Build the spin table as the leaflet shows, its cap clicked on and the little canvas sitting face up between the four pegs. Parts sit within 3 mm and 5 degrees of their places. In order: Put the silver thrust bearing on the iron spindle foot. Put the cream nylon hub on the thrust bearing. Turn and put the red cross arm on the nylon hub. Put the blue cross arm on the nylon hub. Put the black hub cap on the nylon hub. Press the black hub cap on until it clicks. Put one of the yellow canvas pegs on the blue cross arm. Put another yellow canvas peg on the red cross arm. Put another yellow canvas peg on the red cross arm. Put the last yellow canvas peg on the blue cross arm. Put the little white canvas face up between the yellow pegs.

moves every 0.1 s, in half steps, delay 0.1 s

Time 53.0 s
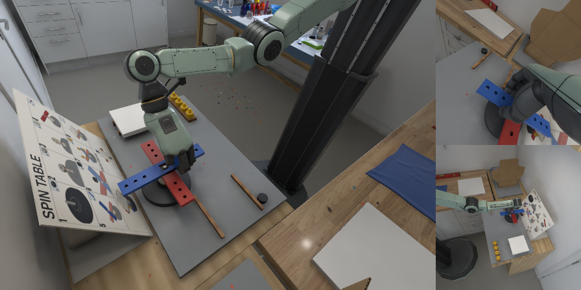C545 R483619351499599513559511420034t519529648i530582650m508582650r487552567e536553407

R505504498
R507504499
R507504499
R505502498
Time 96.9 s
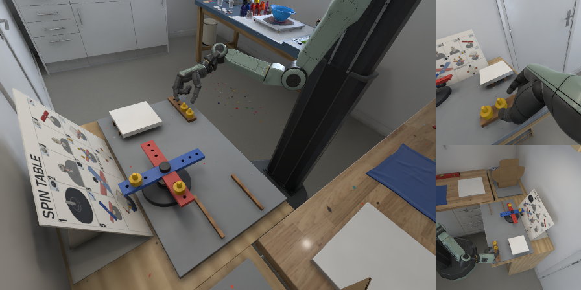C545 R478633443495564423400500506027t519524649i520588650m508553589r487548580e592600458

R501518483500500500500
R499514491
hold
hold
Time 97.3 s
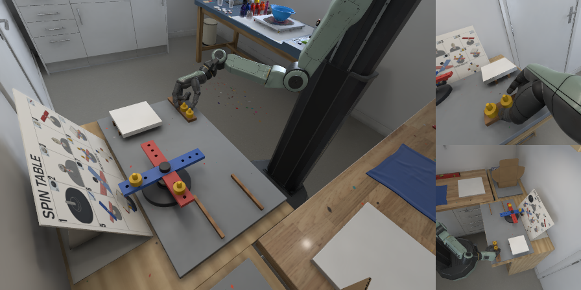C545 R478637440495564423400500506027t519524649i520588650m508553589r487548580e592601458

hold
R500500500
Rt500502500i500498500
Rt500505500i500494500
Rt500508500i500491500
Rt500510500i501489500
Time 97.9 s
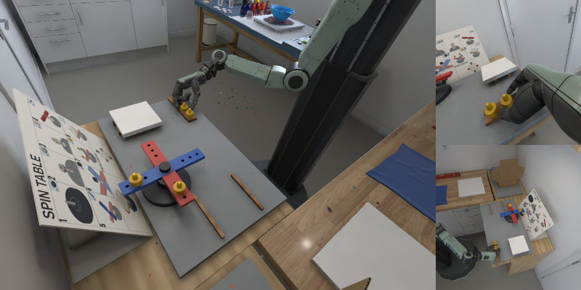C545 R478637440495564423400500506022t519527649i520585650m508553589r487548580e592601458

Rt500510500i501494500
Rt500499500i500498500
Rt501504499i501493498m500500499r500500499
Rt501509497i502486496m500499496r500500496
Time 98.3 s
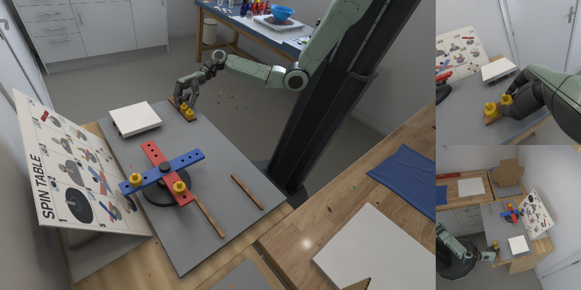C545 R478636440495564423400500506016t519532649i520580651m508553590r487548580e592601458

R500498500t501515496i502484495
R500488500i502486496m500500496r500500496
R501474498t501516496i502485496m500500496r500500497
R499458493t502516496m500500496r500500497
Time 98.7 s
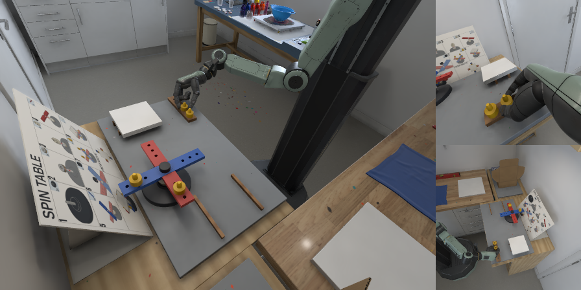C545 R478635440495564423400500506013t519532649i521578650m508552586r487548576e592601458

R496446483500502500500m500500496r500500497
R492440462500504500500m500500496r500501497
R489438439500506500500
R489438430498506499500m500500496r500501497
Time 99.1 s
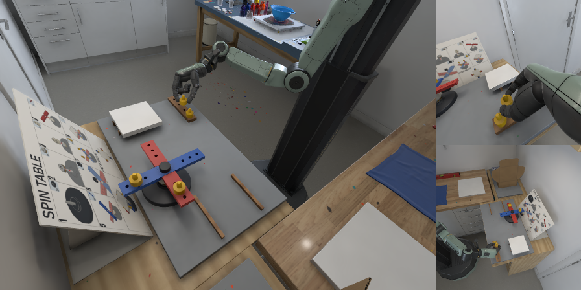C545 R476622433493564423400500509013t519533648i520578650m508552580r487549571e593601456

R488440425498506499500
R486446422500506500500
R484458417499506502500m500502499r500501498
R482474410499508502500
